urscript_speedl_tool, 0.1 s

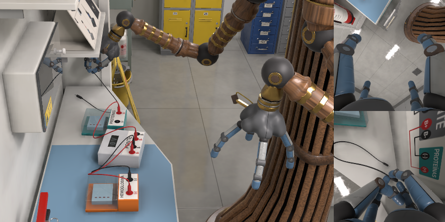R -313 972 1956, -54 83 -12, -56 -26 79, 0, tips 0 34 122, 10 0 178, 0 45 179, -11 0 179. L 274 809 1087, -10 99 3, 6 -2 100, 195, tips 0 110 179, 110 0 179, 0 -110 179, -110 0 179. Base. Camera 1127, 2 52 86, 100 -3 0

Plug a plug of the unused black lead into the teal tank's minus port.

speedl(in_tool([0.028, -0.192, -0.100, 0.34, 0.32, 1.16]), a=5) # right
rq_move(255) # right
set_thumb([0.000, 0.000, 0.000]) # right
set_index([0.000, 0.000, 0.000]) # right
set_middle([0.000, 0.000, 0.000]) # right
set_ring([0.000, 0.000, 0.000]) # right
speedl(in_tool([0.000, 0.000, 0.000, 0.00, 0.00, 0.00]), a=5) # left
rq_move(0) # left
set_thumb([0.000, 0.000, 0.000]) # left
set_index([0.000, 0.000, 0.000]) # left
set_middle([0.000, 0.000, 0.000]) # left
set_ring([0.000, 0.000, 0.000]) # left
set_base([0.000, 0.000, 0.00])
